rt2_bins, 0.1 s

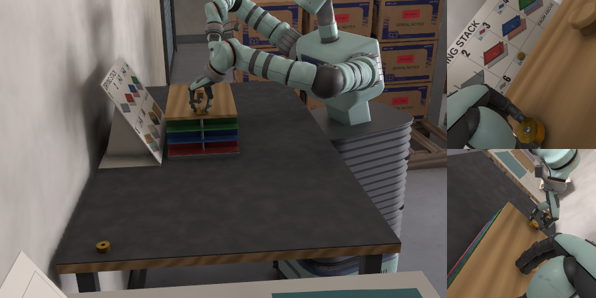R 497 -95 1046, 1 1 -100, 53 85 1, 45, tips 13 11 105, 17 68 105, 3 68 105. L 644 126 979, 0 0 -100, -77 64 0, 13, tips 12 -22 104, 14 -58 105, 5 -37 59. Base. Camera 1120 1454 1444, -35 -85 -39, -92 39 -3

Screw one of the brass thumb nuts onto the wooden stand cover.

0 128 128 128 128 128 128 113 128 128 128 128 128 128 128 128 128 128 128 128 128 128 128 193 128 128 128 128 127 128 128 128 128 128 128 128
